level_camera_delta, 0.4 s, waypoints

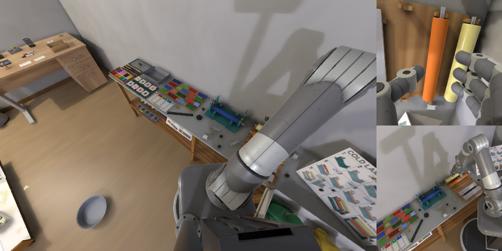R 570 751 422, 11 98 15, 52 -19 83, 47, tips 0 -37 175, 30 34 177, 0 34 178, -30 34 177. Base. Camera 897, 0 84 54, 100 0 0

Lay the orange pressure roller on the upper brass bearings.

R532540474503513500505t500498501i500503500m500503500r500503501 B500500500
